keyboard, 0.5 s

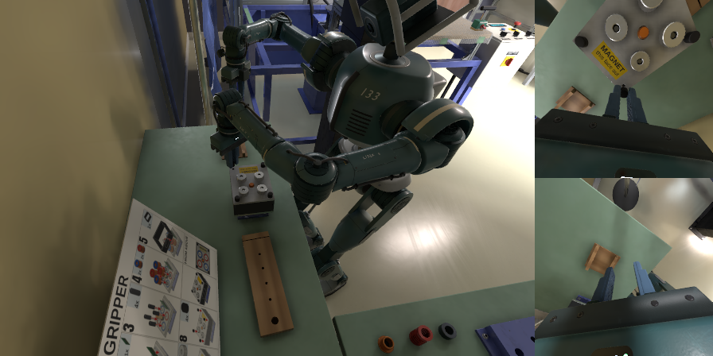R -87 546 921, 1 100 -1, 56 0 83, 34. L -82 590 611, 0 100 1, -67 0 -74, 13. Base. Camera 728, 3 73 68, 100 -4 0

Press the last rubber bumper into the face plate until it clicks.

L> f11 x13
